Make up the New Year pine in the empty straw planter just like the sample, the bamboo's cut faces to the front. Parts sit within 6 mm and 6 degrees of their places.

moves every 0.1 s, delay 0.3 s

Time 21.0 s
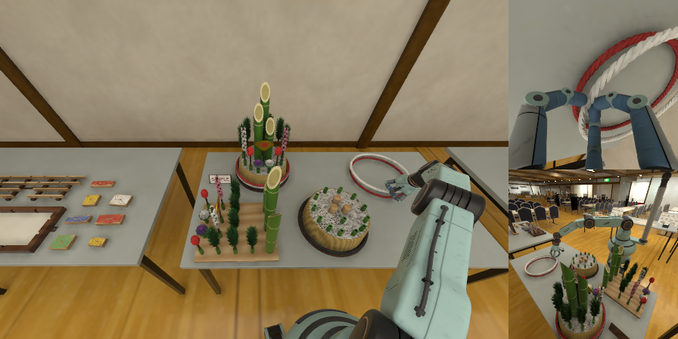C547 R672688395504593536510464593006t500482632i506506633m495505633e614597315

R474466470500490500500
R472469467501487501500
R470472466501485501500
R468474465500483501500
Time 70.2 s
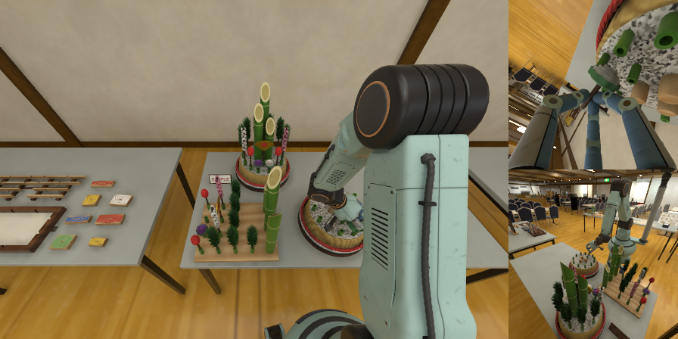C547 R596655337569572493497513599004t500485647i507505646m494504646e551530309

R502500503486516519500
R502503498486516520500
R504506492488517524500
R508507491497518527500
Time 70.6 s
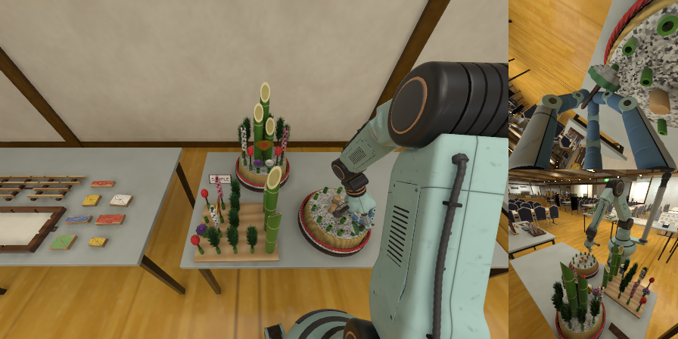C547 R599655334539585466517529594004t500485647i506504645m494504646e561530308

R512508494506518527500
R512507496511517526500t500508496i495494497m505493496
R511507497515516525500
R509506498517516523500
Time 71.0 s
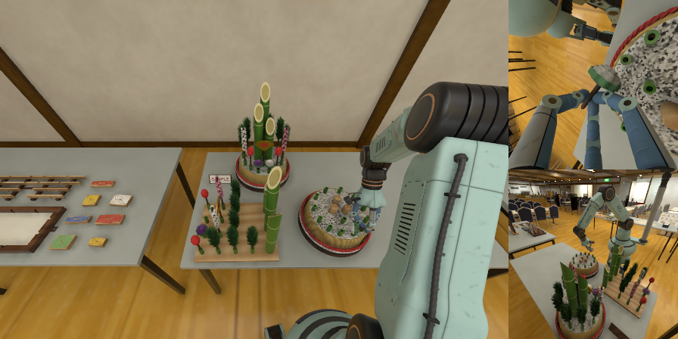C547 R600657331497586449525550583004t500485647i506504645m494504646e576538312

R506506498518515521500
R503505499519515520500
R500504499520515520500
R498503500520515518500
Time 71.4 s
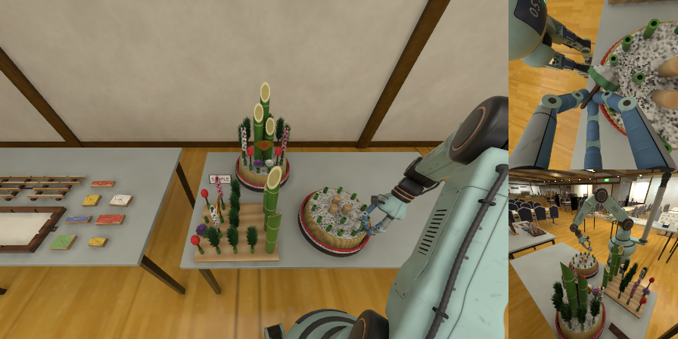C547 R604660330455585473528543586004t500484647i507504645m494503646e593541306

R496502501520516517500
R493501501520516516500
R492500502520517516500
R492499503520518515500
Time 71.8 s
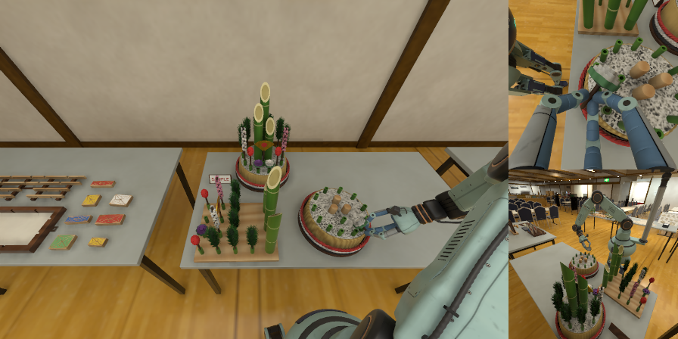C547 R603661331428568514540524588004t500484647i507504645m493503646e609547297

R493498503521519513500
R494498502520521512500
R494498501518521511500
R495499500516522509500
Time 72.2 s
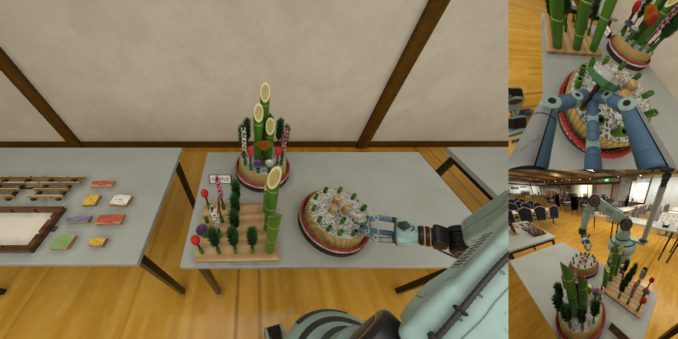C547 R600661333423544546556511582004t500484647i506504645m493503646e617553293

R497500498514524508500
R498501495512525506500
R499503493510524504500t499510496i496494497
R500507494506518503500
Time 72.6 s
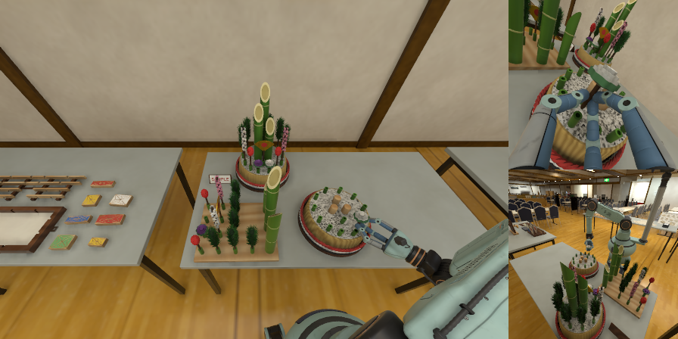C547 R598659335442512581581500558004t500484647i506504645m493503646e628567289

R500509497503509502500
R499507499
hold
R500501500500500500500
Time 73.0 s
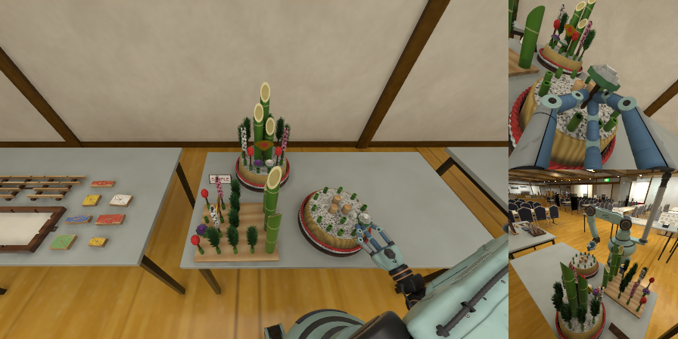C547 R599660333467500595595500533004t500484647i507504645m494503646e631576289

hold
hold
R501501500501500500500
R502503501502500501500
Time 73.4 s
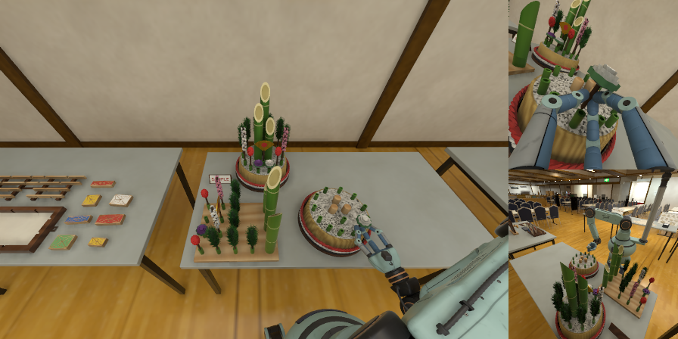C547 R599662332470498595595500530004t500485647i507504645m494503646e632580290

R502504501502500501500
R501504500
R500504500
R500504500
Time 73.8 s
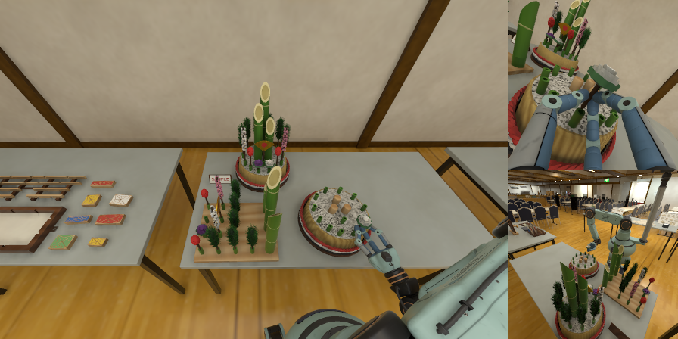C547 R599663333470496595595500530004t500485647i507504645m494503646e632582290

R500504500t499510495i496493497m505494497
R500500500
Rt500509496i491496495m508496495
hold
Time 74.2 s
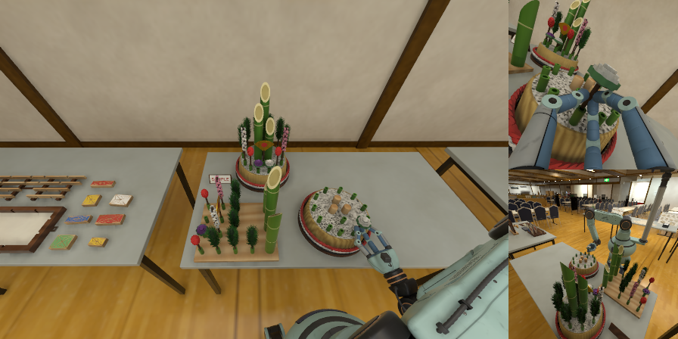C547 R599664333470495595595500530004t500484647i507503646m494503646e633583290

R500500500
hold
hold
Rt500508496
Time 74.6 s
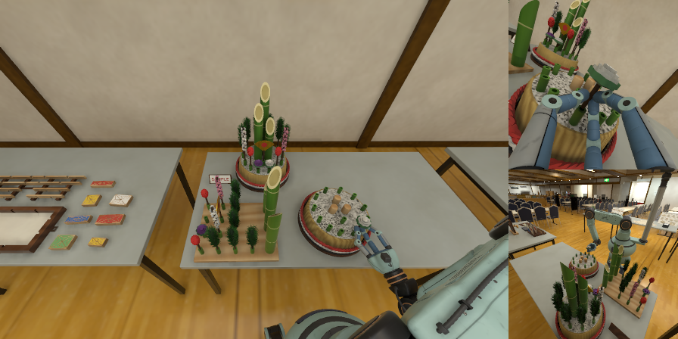C547 R599664333470495595595500530003t500485647i507504646m495504646e633583290

R500499500
R500498499
R500498498
R500499498
R500501499
